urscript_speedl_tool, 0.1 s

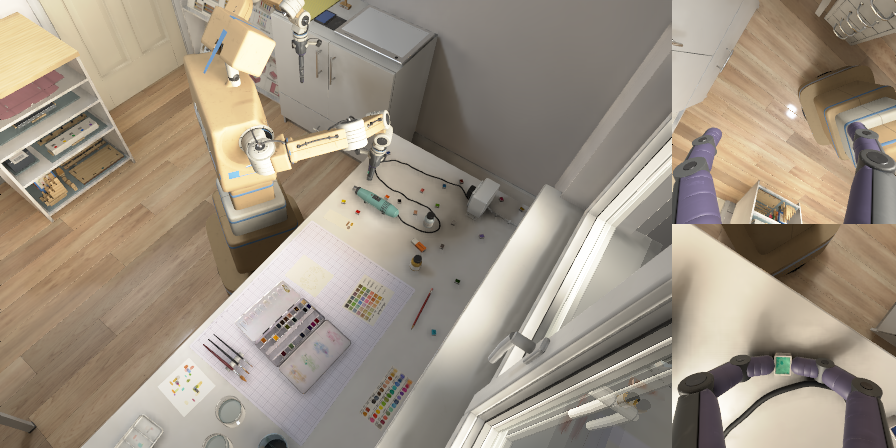R 172 1408 1174, -14 99 2, 14 0 99, 14, tips 0 -17 129, 0 14 130. L -118 1215 1599, 0 100 0, 5 0 -100, 126, tips 0 75 146, 0 -74 147. Base. Camera 1406, 2 84 55, 100 -2 0

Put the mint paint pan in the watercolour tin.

speedl(in_tool([0.000, 0.000, 0.000, 0.00, 0.00, 0.00]), a=5) # right
rq_move(235) # right
set_thumb([0.000, 0.000, 0.000]) # right
set_index([0.000, 0.000, 0.000]) # right
speedl(in_tool([0.000, 0.000, 0.000, 0.00, 0.00, 0.00]), a=5) # left
rq_move(0) # left
set_thumb([0.000, 0.000, 0.000]) # left
set_index([0.000, 0.000, 0.000]) # left
set_base([0.000, 0.000, 0.00])
